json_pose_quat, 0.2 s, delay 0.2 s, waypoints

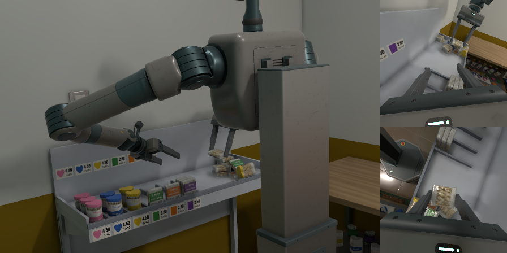R 539 -227 131, 5 30 -95, 97 22 12, 75. L 541 43 155, 19 -85 -49, -85 -40 35, 86. Base. Camera -991 999 630, 80 -56 -19, -58 -81 -5
{"right": {"position": [0.539, -0.227, 0.131], "rotation": [0.072, -0.610, -0.777, -0.136], "gripper": 0.075}, "left": {"position": [0.541, 0.043, 0.155], "rotation": [0.387, 0.771, -0.390, 0.321], "gripper": 0.086}, "base": [0.000, 0.000, 0.000]}

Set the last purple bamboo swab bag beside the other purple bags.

{"right": {"position": [0.549, -0.197, 0.135], "rotation": [0.159, -0.737, -0.634, -0.172], "gripper": 0.073}, "left": {"position": [0.562, 0.013, 0.166], "rotation": [0.429, 0.654, -0.439, 0.443]}}
